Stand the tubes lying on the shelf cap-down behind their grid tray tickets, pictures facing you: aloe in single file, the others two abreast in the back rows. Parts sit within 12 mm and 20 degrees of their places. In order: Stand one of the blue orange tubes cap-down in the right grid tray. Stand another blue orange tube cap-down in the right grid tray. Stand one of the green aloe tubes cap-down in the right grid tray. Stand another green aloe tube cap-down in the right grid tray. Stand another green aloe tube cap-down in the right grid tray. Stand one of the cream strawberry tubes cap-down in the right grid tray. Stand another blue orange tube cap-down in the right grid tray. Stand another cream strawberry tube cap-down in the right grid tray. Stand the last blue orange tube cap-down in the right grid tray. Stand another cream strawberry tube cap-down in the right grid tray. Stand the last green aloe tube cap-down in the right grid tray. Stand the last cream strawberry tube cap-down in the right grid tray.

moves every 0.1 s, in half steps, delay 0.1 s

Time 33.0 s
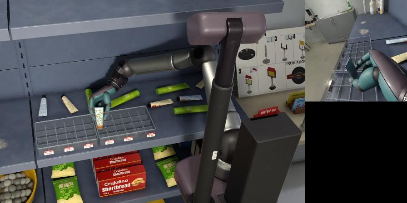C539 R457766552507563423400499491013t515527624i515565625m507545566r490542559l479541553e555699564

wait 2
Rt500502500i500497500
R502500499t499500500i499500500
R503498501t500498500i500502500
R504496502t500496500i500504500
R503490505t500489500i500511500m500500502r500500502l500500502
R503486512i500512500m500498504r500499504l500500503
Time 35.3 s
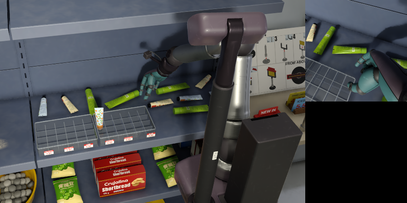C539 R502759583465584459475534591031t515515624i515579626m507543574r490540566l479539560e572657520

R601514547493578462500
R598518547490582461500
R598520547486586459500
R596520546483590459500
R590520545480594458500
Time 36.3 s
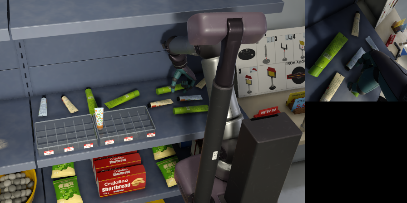C539 R541766603475594477591531527031t515515624i515579626m507543574r490540566l479539560e548667531

R549506521464604480500
R541504516463606486500
R536502512461608491500
R531502508462608496500
R529502505462608500500
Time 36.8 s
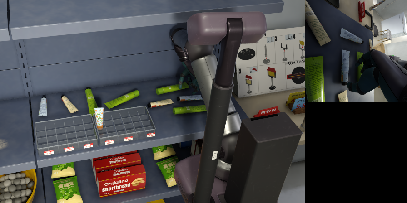C539 R550767607468591474585516450031t515514624i515579626m507543574r490540566l479539560e548684551

R524506501464604506500
R521508499469598510500
R514512496477578512500e560518531
R508510497485554510500
R502508496492530505500
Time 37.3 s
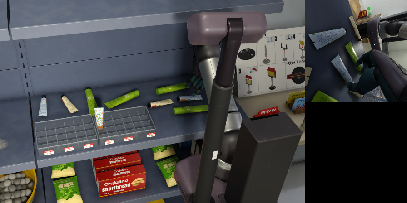C539 R553769608449584483534502406031t515514624i515579626m507543574r490540566l479539560e560691560

hold
R501502497
hold
hold
hold
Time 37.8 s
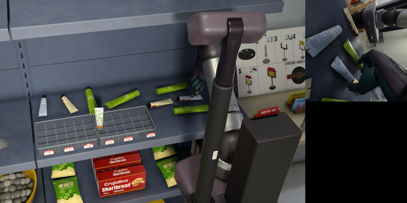C539 R553770608446583486525500403031t515514624i515579626m507543574r490540566l479539560e561691561

R503514498t500505500i500495500
R503530498
R505542497t500505500i500494500
R504542500t500504500i500494500
R503534498501500502500t500504500i500494500
R502524499t500504500i500494500
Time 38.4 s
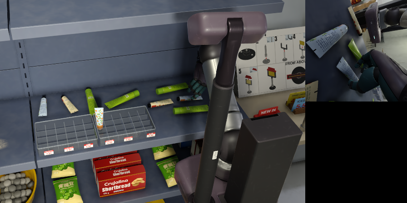C539 R553775607446583486525500403022t515520624i515572626m507543574r490540566l479539560e561693562

Rt500504500i500494500
Rt500504500i500494500
Rt500504500i501494500
Rt500501500i500497499
Rt500505499i501493498m500500499r500500499l500501499
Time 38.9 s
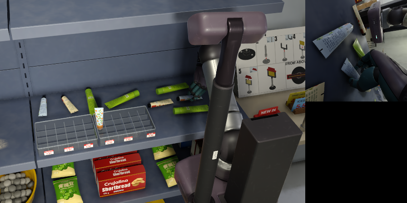C539 R554778608446583486525500403014t515525625i515565626m507543574r490540566l479539560e561695563

Rt501510497i502489496m500500497r500500497l500500497
Rt501512497i502489497l501500497
R501496497t501512497i502489497m500500497r500500497l501500497
R501490497i501489497m500500497r500500497l501501497
R501480497502498499500m500500497r500500497
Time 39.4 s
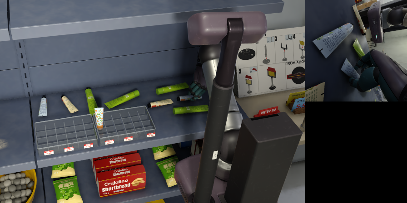C539 R554778608446583486525500403012t515526624i516563625m507543570r490540562l479539556e561694563

R499468498505490497500m500500497r500500497l500500498
R494460499513476494500m500500497r500500497l500500498
R485460498524452489500
R472468497535430487500m500500497r500501498l500501498
R461472494542414488500
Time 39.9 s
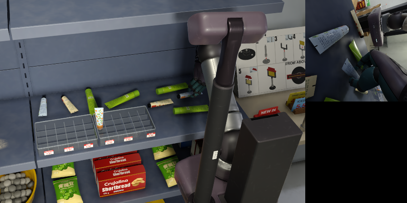C539 R552772607451586485540507409012t515526624i515562625m507543566r490540558l479540553e556688558

R455476493544404491500
R452478492544400495500m500501499r499501499l500501499
R450478492544398498500
R447478491543400504500
R447476491540400508500m500501499r500502499
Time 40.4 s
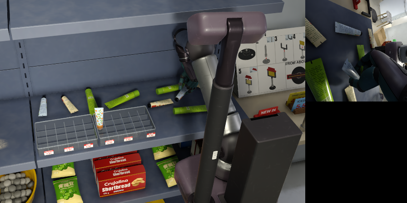C539 R543768606466593485588526460012t515526624i515562625m507544563r490541557l478542551e545675540

R446476489536400512500
R445474488534400516500
R443474484531402518500
R440472484530402521500
R436472481527404523500
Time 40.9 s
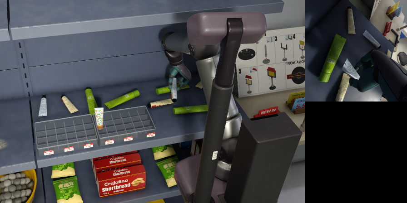C539 R532764604467593484587536533013t515526624i515562625m507545563r490543556l478542551e550663524

R435472480525404524500
R433472476523406528500
R431474473521408529500
R431474470517412530500
R431476470514418529500
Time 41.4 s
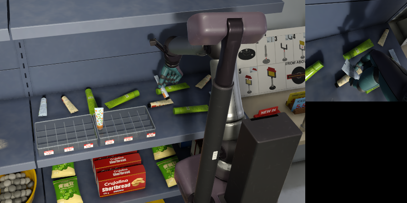C539 R519759600464590477544539581013t515526624i515562625m507545563r490543556l478542551e559658518

R433478469512422530500
R431482466510424531500
R429484460507424533500
R424484456504422536500
R415484448501418539500
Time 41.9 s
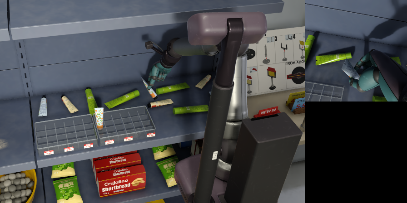C539 R502755592463584461480534592013t515526624i515562625m507545563r490543556l478542551e570658522

R405486437497412544500e547546596
R397488428492408548500
R394490418486404549500
R394494411479404549500
R396498403475402547500
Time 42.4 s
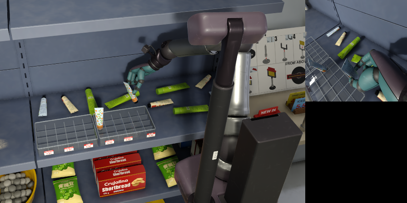C539 R485752579470574440427523564013t515526624i515562625m507545563r490543556l478542551e576666539

R407502398472406542500
R422504400473412536500
R449504419478430526500
R471504440485450517500
R489502467491472508500
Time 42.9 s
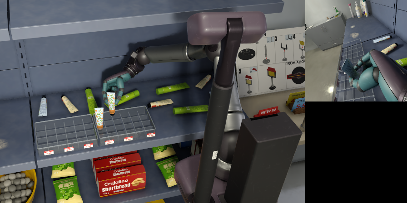C539 R467752559499557418400504504013t515526624i515562625m507545563r490543556l478542551e565689561

hold
R501498494
hold
hold
hold
hold
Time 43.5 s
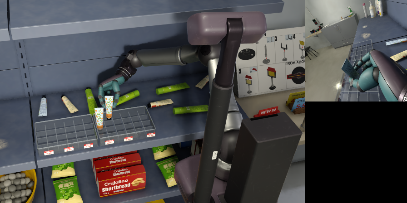C539 R466752555507553416400500491013t515526624i515562625m507545563r490543556l478542551e561694563

hold
R503496498
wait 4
R501512502496502498500
R500526504492502495500
R500538504491502496500
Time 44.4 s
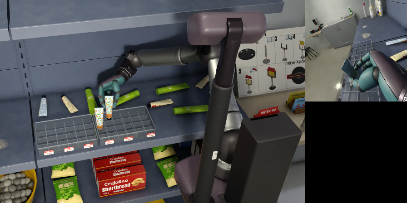C539 R466753555507553415400501492013t515526624i515562625m507545563r490543556l478542551e561694563

R501542502
R503544501
R502546499
R502540499
R501530497
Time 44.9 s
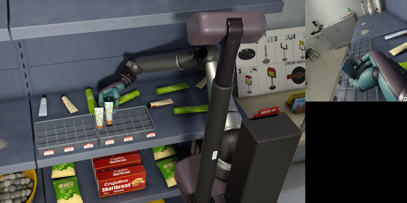C539 R466763556507549413400502492013t515526624i515562625m507545563r490543556l478542551e559701566

R502518496
hold
hold
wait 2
Rt501506499i501495499
R502500499t500499500i500499500
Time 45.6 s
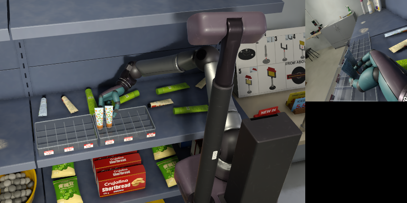C539 R466765555507549413400502492013t515526624i515562625m507545563r490543556l478542551e559702567

R503498501t500498500i500502500
R502496503t500496500i500504500
R503492508t500490500i500513500m500500502r500499502l500499501
R502488515t500484500i500519499m500499506r500497503l501497503
R501480528t500490500i500514499r500498506l500498505
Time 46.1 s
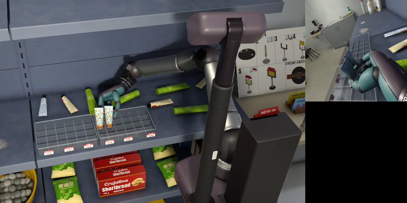C539 R466765556507550413400502492021t515521624i515569626m507545563r490543556l478541551e559702567

R502474541501504497500i500507500m499500506r500499504
R516474551505524490500m499500505l500500502
R539476554512546481500m500499505r500500502l501500502
R574482557520570468500m500499503
R603486562525584461500r500500502l501500502
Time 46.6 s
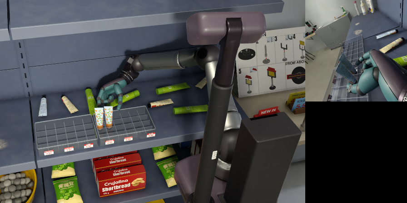C539 R467761564501551414400506503038t515511624i515583625m506544573r490540562l478539556e562699565

R623494564527590452500r500500502l500500502
R634498562526592448500r500500502
R635502559524590444500r500500502
R631502554521588444500
R623504548516584443500
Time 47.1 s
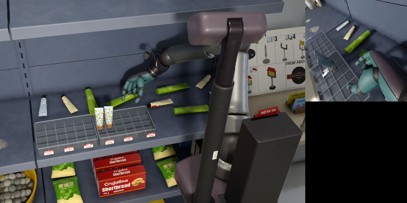C539 R492761579472572436432532566038t515511624i515583625m506543574r490540566l478539559e576666537

R614506541512580445500
R602506537507576448500
R591508532505572452500
R583508526499570453500
R576510523497570454500
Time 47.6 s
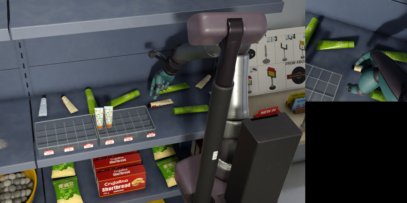C539 R512763587471585456486541590038t515511624i515583625m506543574r490540566l478539559e569658521

R573510518493576455500
R570512517490580454500
R567514512485586455500
R563514510483590454500
R560512505479594456500
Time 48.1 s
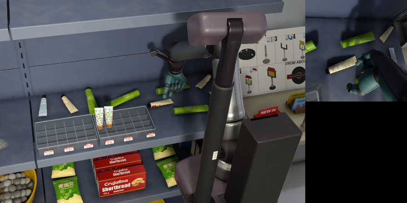C539 R529766592477591466553541574038t515511624i515583625m506543574r490540566l478539559e556659520

R558510501477596460500
R554508499473598465500
R552506496469600470500
R548504491467604474500
R547502489466604479500
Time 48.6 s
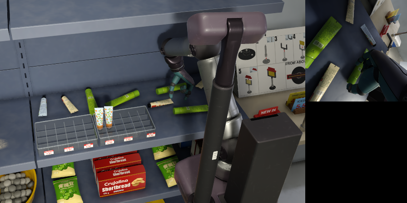C539 R539768592477591466593531521038t515511624i515583625m506543574r490540566l478539559e548666528

R545500485464606485500
R544500484463608490500
R545500481462610496500
R543500478461610501500
R540500477463604505500
